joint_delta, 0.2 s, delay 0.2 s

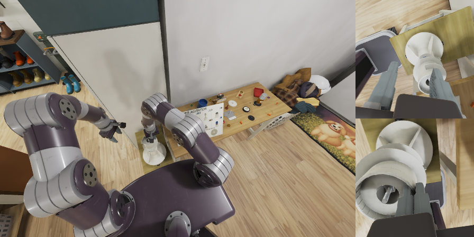R joints -26 56 23 80 1 20 24, 447 -3 129, 1 1 -100, 1 -100 -1, 5. L joints 1 25 23 100 0 31 57, 447 198 298, 1 0 -100, 85 -52 1, 48. Torso joints 867. Base. Camera 12 -25 952, 53 -21 -82, -37 -93 0

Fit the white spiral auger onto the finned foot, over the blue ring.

R502540505472515481483495 L500499500501500499500500 B500500500
